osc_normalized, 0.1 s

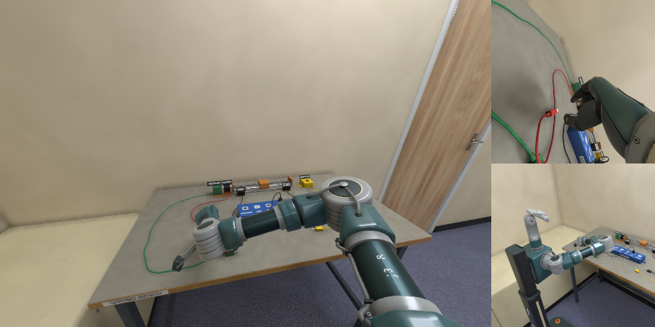R 628 -50 72, 48 -37 -80, 85 40 33, 16, tips 15 25 125, 15 69 125, 6 43 74, -10 40 66, -21 39 59. Base. Head -17 23. Camera 143 -30 522, 88 -27 -39, -29 -96 0

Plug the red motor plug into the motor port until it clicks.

[-0.005, 0.003, -0.003, 0.082, -0.049, -0.096, 0.68, 0.000, 0.000, 0.000, 0.000, 0.000, 0.000, 0.000, 0.000, 0.000, 0.000, 0.000, 0.000, 0.000, 0.000, 0.000, 0.000, 0.000, 0.000, 0.000, 0.000]
